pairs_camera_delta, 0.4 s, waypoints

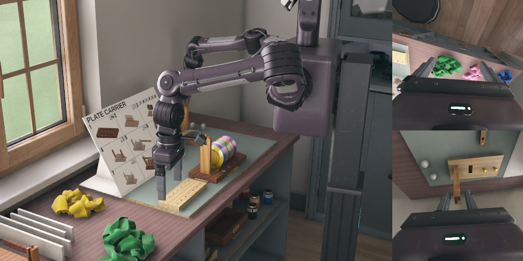R -54 -130 2536, -21 85 48, -55 30 -78, 34. L -71 150 1507, 0 93 36, -31 35 -88, 110. Base. Camera 973, 0 -93 -36

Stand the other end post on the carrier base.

R: position x=-2 y=+13 z=+8 rotation rx=+0.1 ry=+0.0 rz=+0.0 grip=-27 | L: position x=+0 y=+0 z=+0 rotation rx=+0.0 ry=+0.0 rz=+0.1 | base forward=+0 left=+0 turn_left=+0.0
